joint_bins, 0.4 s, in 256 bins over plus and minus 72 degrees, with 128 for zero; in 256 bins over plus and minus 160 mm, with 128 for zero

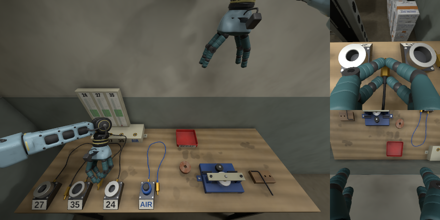R joints 140 14 -132 43 -40 110 110, 532 -203 457, 0 0 -100, 0 100 0, 112, tips 19 -66 131, 19 66 131, -19 66 131, -19 -66 131. L joints 80 58 -102 102 -71 103 132, 307 275 61, -68 3 -73, 4 100 0, 0, tips 19 7 131, 19 -6 130, -19 -10 131, -19 10 131. Torso joints 723. Base. Camera 139 0 582, 75 -1 -66, -1 -100 0

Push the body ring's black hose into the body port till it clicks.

128 128 128 128 128 128 128 255 128 128 128 128 128 128 128 128 128 128 128 128 131 131 131 133 123 125 126 0 128 128 128 128 128 128 128 128 128 128 128 128 128 128 128 128
